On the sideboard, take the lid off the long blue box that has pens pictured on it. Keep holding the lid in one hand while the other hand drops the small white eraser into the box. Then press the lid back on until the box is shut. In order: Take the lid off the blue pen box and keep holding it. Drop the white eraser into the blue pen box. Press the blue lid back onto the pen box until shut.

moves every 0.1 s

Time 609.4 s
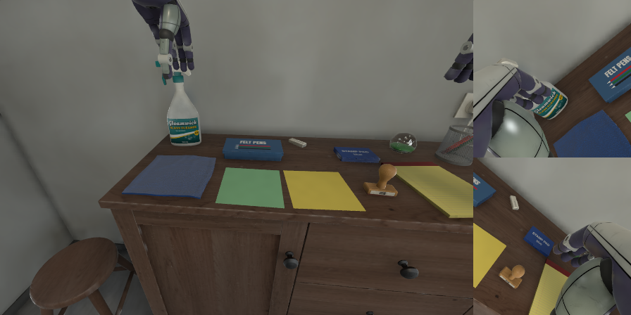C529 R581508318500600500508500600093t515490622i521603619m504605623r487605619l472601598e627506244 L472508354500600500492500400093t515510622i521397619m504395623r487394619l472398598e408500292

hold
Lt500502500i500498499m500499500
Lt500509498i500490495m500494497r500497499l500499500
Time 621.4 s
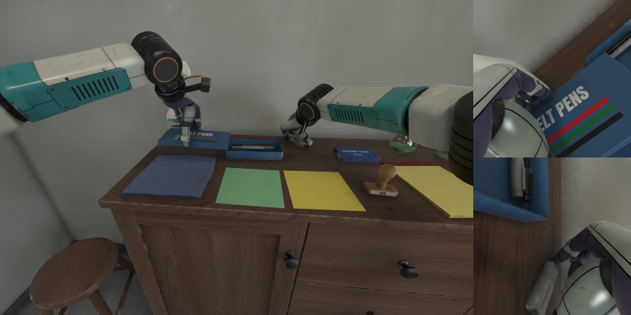C529 R552571411544582537436500577042t515506622i515589622m506536587r491531578l482532570e575520300 L469552378500600500492500400090t515506623i521400620m504402623r488402620l472407602e407521298

Rt501509500i501492501m500500499
Rt502515499i501486501m500498496r500499496l501500497
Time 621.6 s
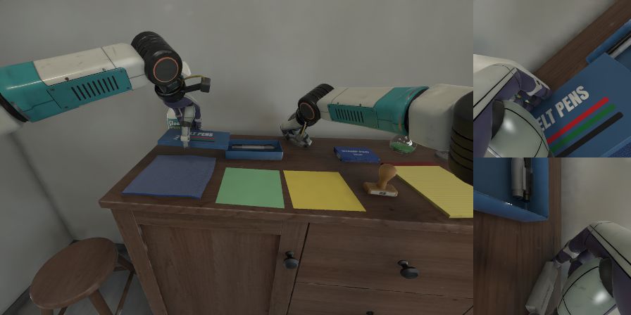C529 R552571411544582537436500577035t514510622i516585623m506536587r491531578l482532570e575520300 L469552378500600500492500400090t515506623i521400620m504402623r488402620l472407602e407521298

Rt502522496i501479499l502499496
Rt502523496i501477499m501498496r500499496
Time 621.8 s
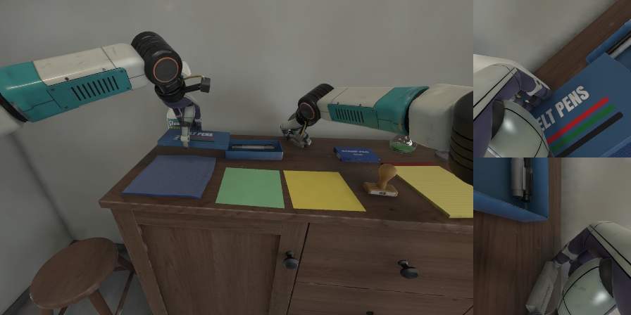C529 R552571411544582537436500577032t514512622i515584623m506534584r492530575l483531567e575520300 L469552378500600500492500400090t515506623i521400620m504402623r488402620l472407602e407521298

Rm501498496r500499496l502499496
Rm501498496r500499496l501499496
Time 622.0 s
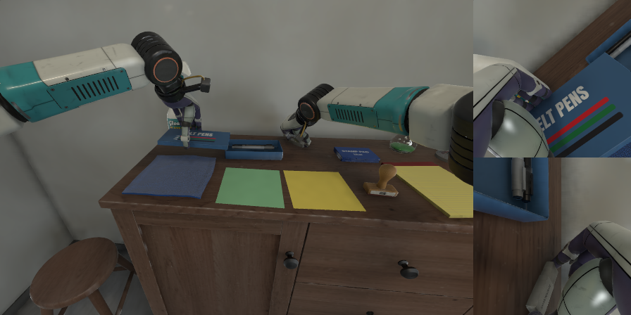C529 R552571411544582537436500577031t514512622i515584623m507533581r492530573l483531565e575520300 L469553378500600500492500400090t515506623i521400620m504402623r488402620l472407602e407521298

R500498499t503521496i502480499m500499496r500499496
R500489497t502518497i501482500m500499496r500499496l501499496
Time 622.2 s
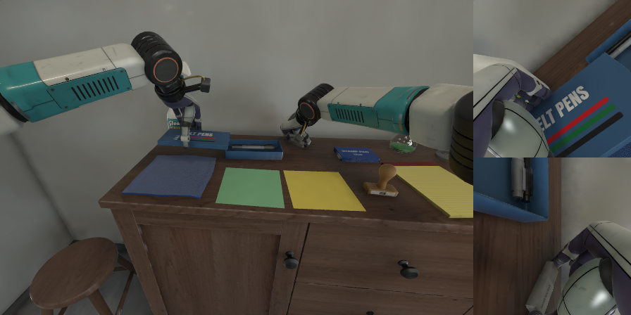C529 R552571411544582536436500577031t515512622i515584623m507533579r492529571l483530562e575520300 L469553378500600500492500400090t515506623i521400620m504402623r488402620l472407602e407521298

R500478495t502516498i501484500m500499496r500499496l501500497
R497468492500498500500t501514498i501486500m500499496r500499496
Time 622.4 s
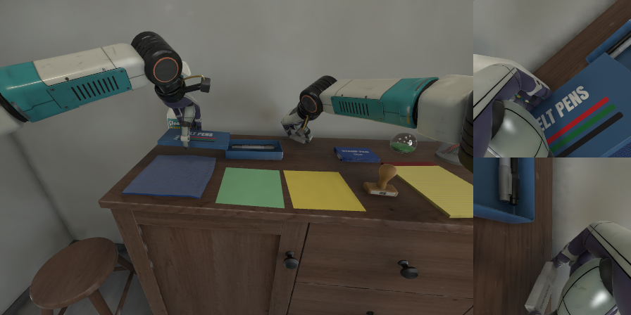C529 R552565410544582537436500577031t515511622i515583623m507532576r492529569l484530560e576518299 L469552378500600500492500400090t515506623i521400620m504402623r488402620l472407602e407521298

R491467490500495500500t501516498i501486500m500499496r500499496l500501498
R485476488500491500500m500500496r500500496
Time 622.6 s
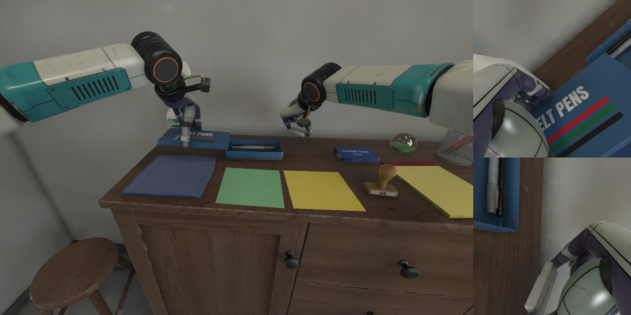C529 R549558407542582539432500573031t515511622i515583623m507531574r492528567l483530559e578514298 L469552378500600500492500400090t515506623i521400620m504402623r488402620l472407602e407521298

R480487487500487500500t501517497l500501499e510492494
R476496487500484500500e509498496
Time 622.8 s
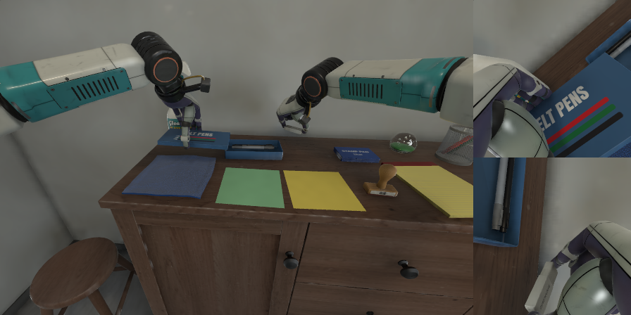C529 R544556405538581544424500565031t515511622i515583623m507532572r492528566l483531558e580512296 L469553378500600500492500400090t515506623i521400620m504402623r488402620l472407602e407521298

R474500488500483500500m500501498r500500497l500500499e507503498
R473501488500483501500e506506499
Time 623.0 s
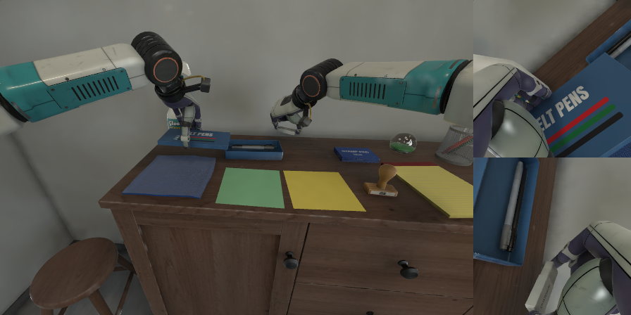C529 R538557402532581548416500555031t515512622i515584623m507532571r492528565l483531557e582513296 L469553378500600500492500400090t515506623i521400620m504402623r488402620l472407602e407521298

R474501487499483501500t500515498e504506500
R474501487499482500500e502508501
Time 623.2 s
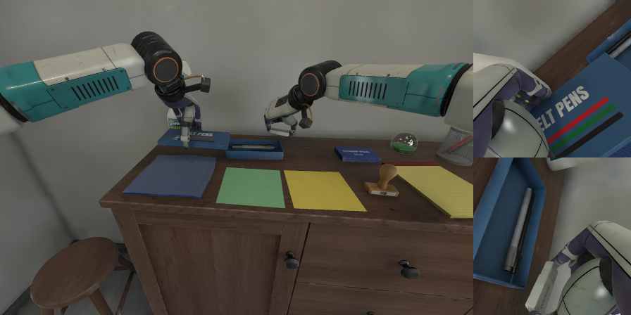C529 R532557399525582552410500543031t515512622i515584623m507533570r492528564l483531556e583514296 L469552378500600500492500400090t515506623i521400620m504402623r488402620l472407602e407521298

R474501487500482500500e502512502 L500499499
R475503488500483500500e501513502 L500500500
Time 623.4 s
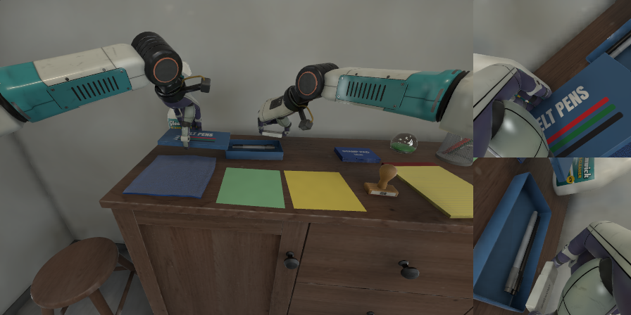C529 R527557397519582554406500533031t514512622i515584623m507533570r492528564l483531556e583516296 L469553378500600500492500400090t515506623i521400620m504402623r488402620l472407602e407521298

R476502488500484500500e499510502
R476500488500484500500e496510504
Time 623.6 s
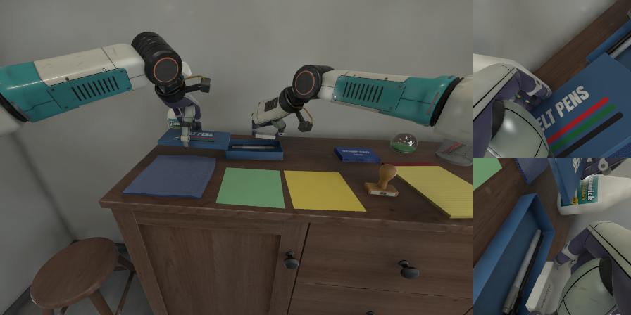C529 R520558394511582557402501518031t514512622i515584623m507533570r492528564l483531556e583519297 L469553378500600500492500400090t515506623i521400620m504402623r488402620l472407602e407521298

R478501490500485501500e495510504
R484505493500489501500
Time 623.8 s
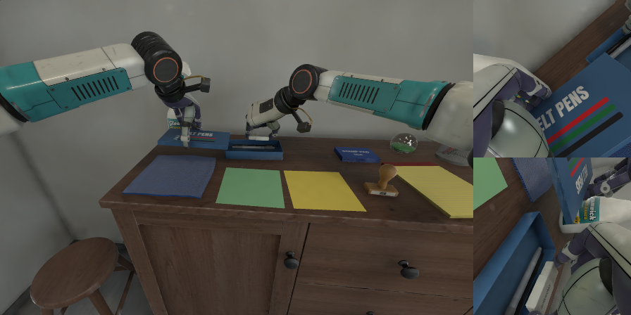C529 R516559392504582558400500508031t514512622i515584623m507533570r492528564l483531556e582521297 L469553378500600500492500400090t515506623i521400620m504402623r488402620l472407602e407521298

R490506495500493500500 Li500507502
R495505497
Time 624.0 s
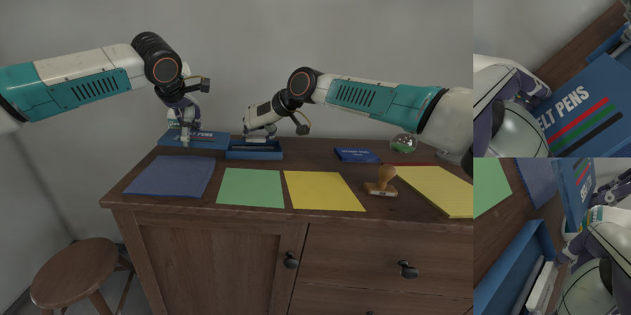C529 R514560391502582558400500503031t514512622i515584623m507533570r492528564l483531556e581523298 L469553378500600500492500400090t515506623i521400620m504402623r488402620l472407602e406521298

hold
hold
hold
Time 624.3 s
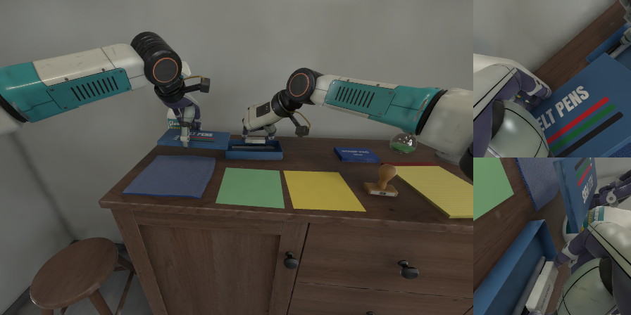C529 R514560391502582558400500504031t514512622i515584623m507533570r492528564l483531556e581523298 L469553378500600500492500400090t515506623i521400620m504402623r488402620l472407602e406521298

R500508500
R500516500
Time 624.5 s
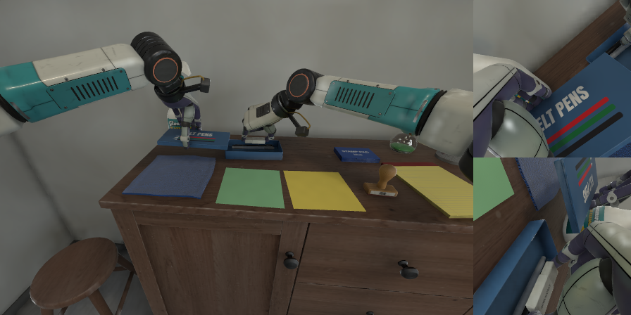C529 R514562391502582558400500504031t514512622i515584623m507533570r492528564l483531556e581524298 L469553378500600500492500400090t515506623i521400620m504402623r488402620l472407602e406521298

R500518499500499500500 L501499500
R500514499t501511499i501489500
